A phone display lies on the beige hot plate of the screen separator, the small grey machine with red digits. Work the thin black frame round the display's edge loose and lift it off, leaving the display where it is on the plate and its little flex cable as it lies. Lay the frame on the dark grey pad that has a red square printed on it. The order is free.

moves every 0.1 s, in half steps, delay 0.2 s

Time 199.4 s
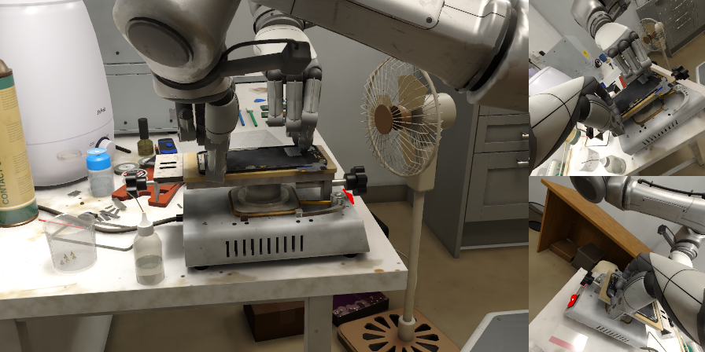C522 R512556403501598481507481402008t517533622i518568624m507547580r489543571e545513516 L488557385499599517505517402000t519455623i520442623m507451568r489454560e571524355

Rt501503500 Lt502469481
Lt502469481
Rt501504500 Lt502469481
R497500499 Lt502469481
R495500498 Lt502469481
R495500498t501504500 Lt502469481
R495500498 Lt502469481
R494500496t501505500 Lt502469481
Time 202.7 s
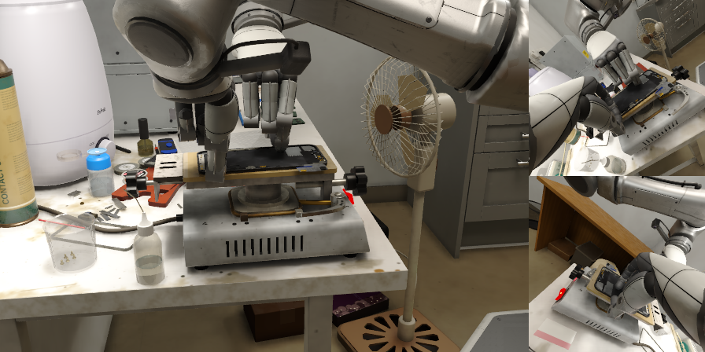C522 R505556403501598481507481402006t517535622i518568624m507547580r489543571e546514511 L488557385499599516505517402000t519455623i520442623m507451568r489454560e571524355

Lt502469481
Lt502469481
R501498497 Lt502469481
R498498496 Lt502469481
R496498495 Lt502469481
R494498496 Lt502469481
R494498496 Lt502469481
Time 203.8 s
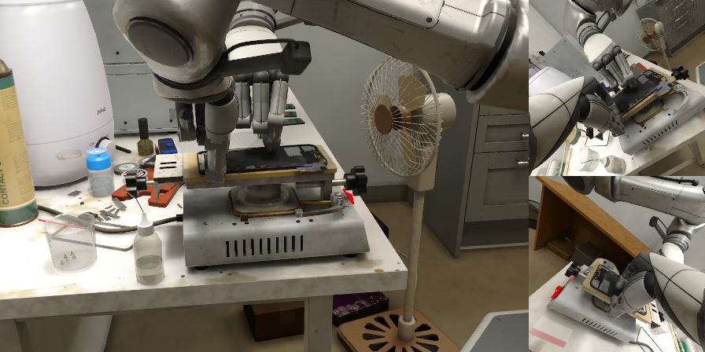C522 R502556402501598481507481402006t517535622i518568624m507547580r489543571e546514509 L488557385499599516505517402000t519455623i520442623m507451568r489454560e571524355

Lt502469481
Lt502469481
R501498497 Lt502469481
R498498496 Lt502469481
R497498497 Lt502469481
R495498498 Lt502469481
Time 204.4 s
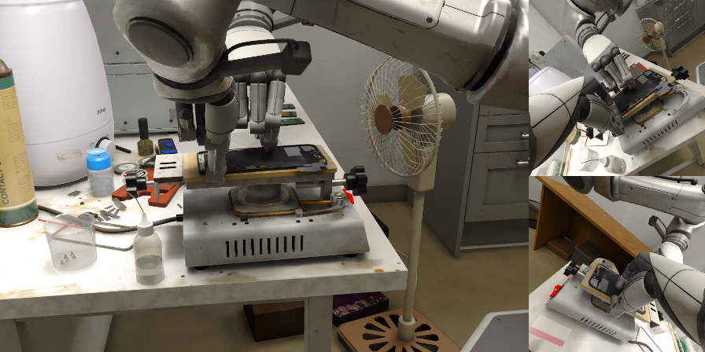C522 R501556402501598481507481402006t517535622i518568624m507547580r489543571e546514509 L488557385499599516505517402000t519455623i520442623m507451568r489454560e572524355

R494498496 Lt502469481
R494498496 Lt502469481
R497498497 Lt502469481
Lt502469481
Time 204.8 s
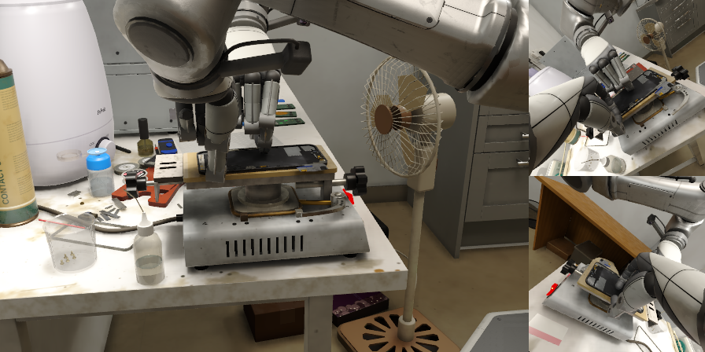C522 R500556402501598481507481402006t517535622i518568624m507547580r489543571e546514507 L488557385499599516505516402000t519455623i520442623m507451568r489454560e572524355

Rt501506498 Lt502469481
Lt502469481
Lt502469481
R502498499 Lt502469481
R502498504 Lt502469481
R503494507t501506499e501496502 Lt502469481
R509488511t501505499e498492510 Lt501470481
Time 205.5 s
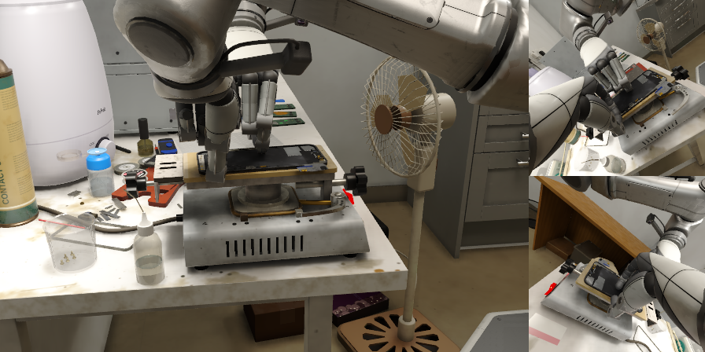C522 R499556402501598481507481402006t517535622i518568624m507547580r489543571e546513507 L488557385499599516505517402000t519455623i520442623m507451568r489454560e572524355

R520484515t501503499 Lt501470481
R532482518t500498500 Lt501470481
R531482519t499495501 Lt501470481
R520490511 Lt501469481
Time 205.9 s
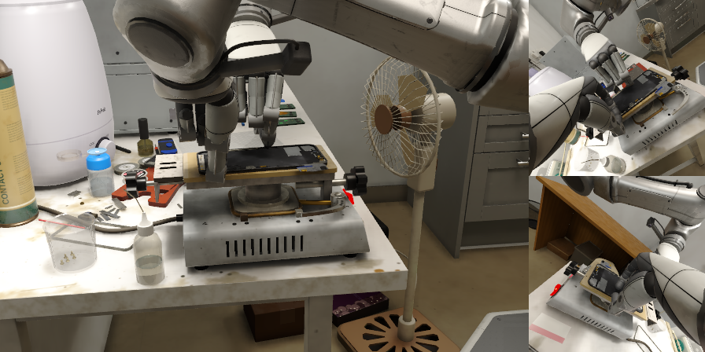C522 R502554404501598481507481402001t518540621i518568624m507547580r489543571e545512510 L488557385499599517505517402000t519455623i520442623m507451568r489454560e572524355

Lt501469481
Lt501469481
R502498504 Lt501470481
Lt501470481
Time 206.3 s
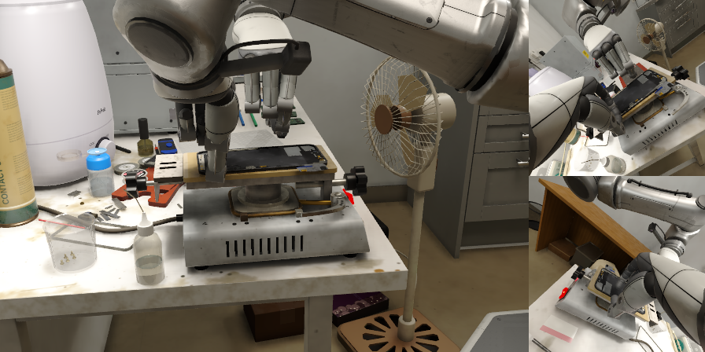C522 R505553406501598481507481402005t517536622i518568624m507547580r489543571e545511515 L488557385499599517505517402000t519455623i520442623m507451568r489454560e572524355

Lt501469481
L505498502t501469481
L505496502t501469481
L504494505t501470481
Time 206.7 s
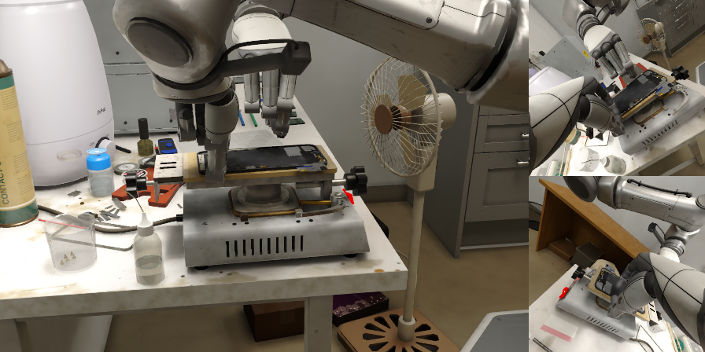C522 R505553406501598481507481402005t517536622i518568624m507547580r489543571e545512515 L488557385499599517505517402000t519455623i520442623m507451568r489454560e572524355

L504492505t501470481
Lt501469481
Lt501469481
Lt501469481
Lt501470481i507529475
Lt501470481
Lt501470481
Lt501469481
Lt501469481
Lt501470481
Lt501470481
L504494505t501470481
L504496505t501470481
L503498503t501470481
L505500502t501469481
Lt501470481
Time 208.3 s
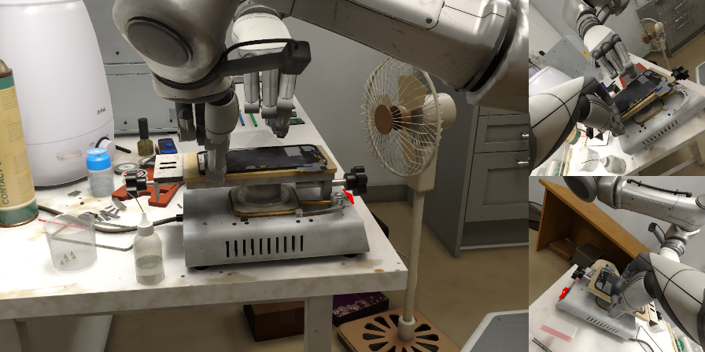C522 R505553406501598481507481402005t517536622i518568624m507547580r489543571e545511515 L488557385499599517505517402000t519455623i520442623m507451568r489454560e572524355

Lt501470481
L504500505t501470481
Lt501470481
L503498503t501470481
Lt501470481
Lt501470481
Lt501470481
Lt501470481
Lt501470481
Lt501470481
Lt501470481
Lt500476487i505524483
Lt502492496i502508495
Lt500501500i500499500
Lt500502500i500498500
Lt499502500m500500501r500500501
Lt499505500i499495501m500501505r500502504
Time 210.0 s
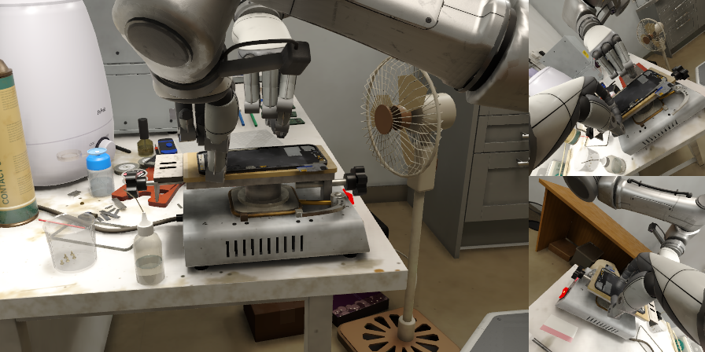C522 R505553406501598481507481402005t517536622i518568624m507547580r489543571e545512515 L488557385499599517505517402000t519455623i520442623m507451568r489454560e571524355

Lt499506500i499494501m500501505r500502505
Lt499507500i498490501m500500506r500501506
Li498491500m500500506r500501506
Lm500501506r500501505
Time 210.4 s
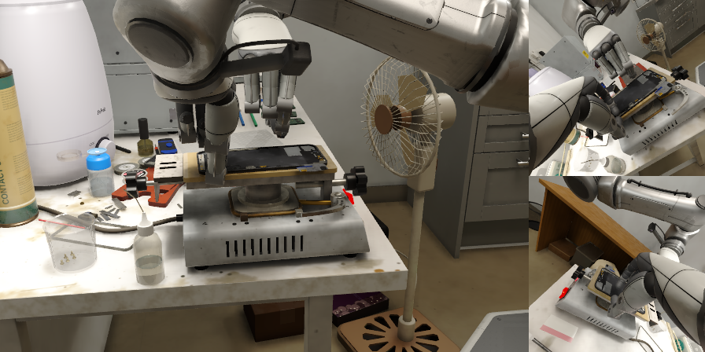C522 R505553406501598481507481402005t517536622i518568624m507547580r489543571e545512515 L488557385499599517505517402000t518460623i519438623m507452572r489455564e572524355

Li500501500m500500502
Li500504500m499500502r500500502
hold
Li500502500m500500502
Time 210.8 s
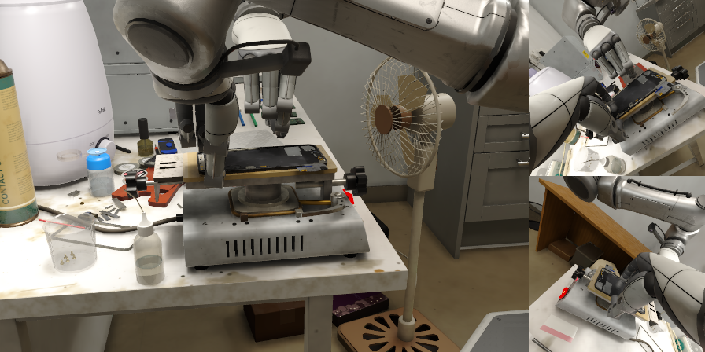C522 R505553406501598481507481402005t517536622i518568624m507547580r489543571e545512515 L488557385499599517505517402007t517465623i518429623m507453578r489456570e572524355

hold
Lm500500501
L503500503i500501500
L503504503
L503506503
L503508503
hold
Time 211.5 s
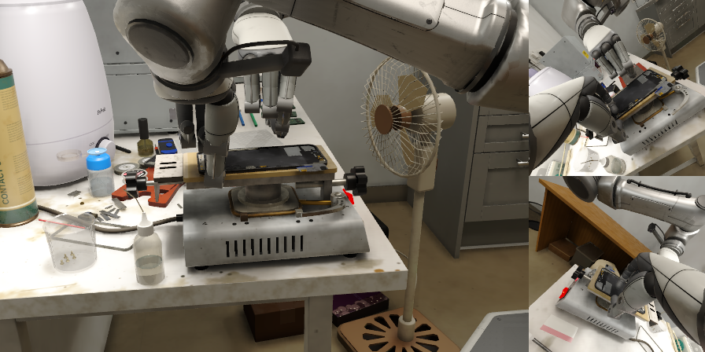C522 R505553406501598481507481402005t517536622i518568624m507547580r489543571e545512515 L488557385499599517505517402005t517465623i518433623m507453580r489456571e572525355

R501498502
hold
hold
Li500499502
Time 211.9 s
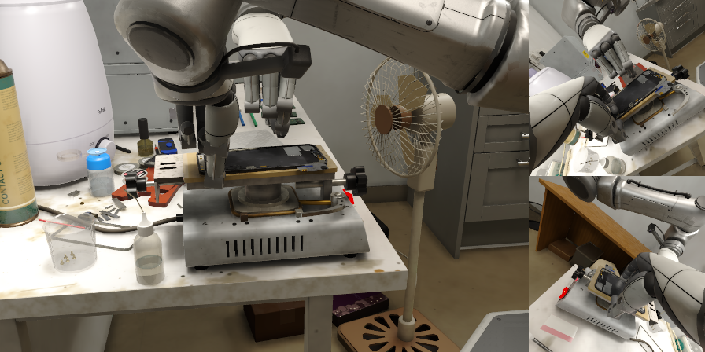C522 R505553406501598481507481402005t517536622i518568624m507547580r489543571e545512515 L488557385499599517505517402005t517465623i519434622m507453580r489456571e571525355

hold
R503498501
R512504497500498500500 Li499499503
R519510494500496500500
R518510492 Li499498503
R512508492
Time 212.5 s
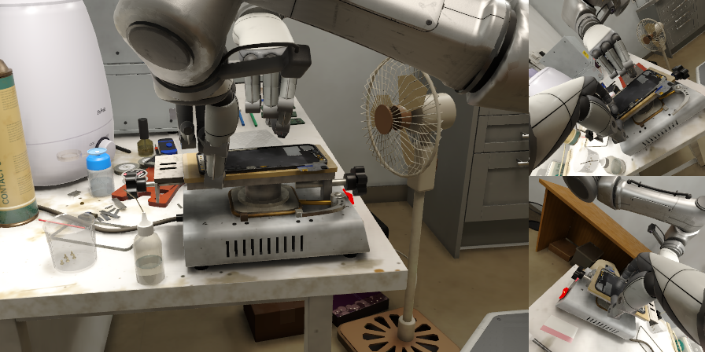C522 R506553405501598481508481402005t517536622i518568624m507547580r489543571e545512515 L488557385499599517505517402005t517465623i519434623m507453580r489456571e571525355

R507508497
R504506500 Li499497502
R503504501
hold
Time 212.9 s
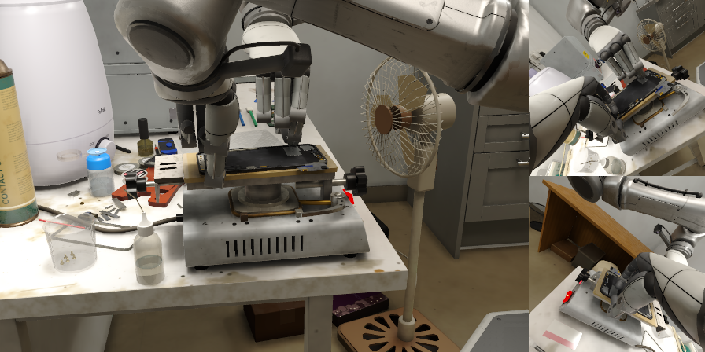C522 R508556404501598481509481402005t517536622i518568624m507547580r489543571e545513514 L488557385499599517505517402005t517465623i518435623m507453580r489456571e571525355

hold
Li499496503
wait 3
R502500499
R503500497 Li499496503
R503498497
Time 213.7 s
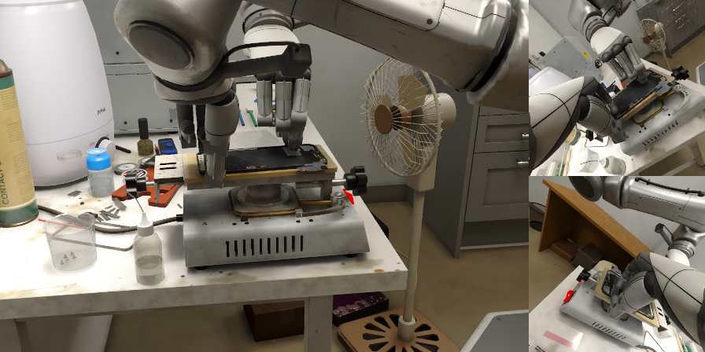C522 R509556404501598481509481402006t517535622i518568624m507547580r489543571e545514514 L488557385499599517505517402005t517465623i518434623m507453580r489456571e571525355

R501498497 Li499496503
R501498497t500501500
hold
Li499496502
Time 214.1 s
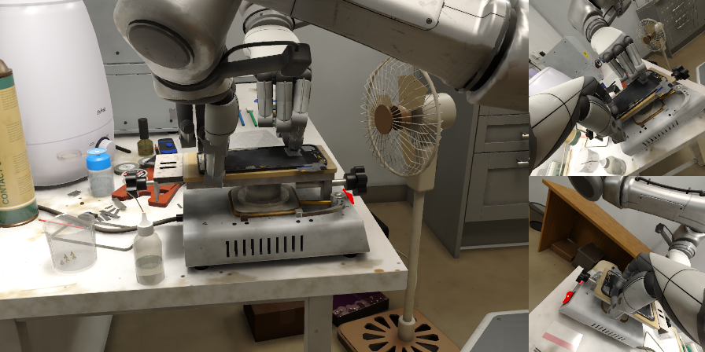C522 R509556403501598481509481402007t517534622i518568624m507547580r489543571e545514513 L488557385499599517505517402005t517465623i518434624m507453580r489456571e571525355

Rt501503500
hold
hold
R498500501t501504499
